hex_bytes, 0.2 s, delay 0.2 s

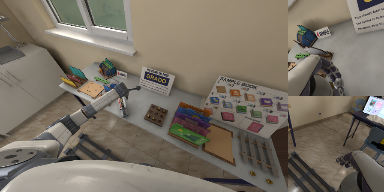R 656 471 -285, 38 92 -5, -15 0 -99, 96, tips 15 -12 123, 21 106 124, 4 106 125, -13 107 122, -28 104 102. L -139 597 487, 0 100 1, 23 1 -97, 18, tips 16 -32 124, 23 -65 125, 6 -65 125, -10 -42 56, -22 -42 51. Base. Head 10 50. Camera 1426, 0 77 64, 100 0 0

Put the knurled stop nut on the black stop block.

8008008008008008000008008008008008008008008008008008008008008008007639088018067EC639F7B800800800800800800800800800800800800800800800800800800800800
